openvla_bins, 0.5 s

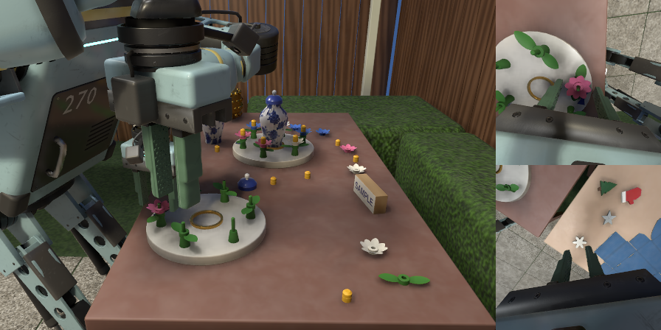R -70 23 395, 1 92 40, 79 24 -57, 27. L -175 71 800, 0 92 40, -93 -14 33, 58. Base. Camera 461, -1 -92 -40

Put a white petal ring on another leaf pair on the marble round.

128 128 128 128 128 128 63 184 100 153 128 122 125 145 128 128 128
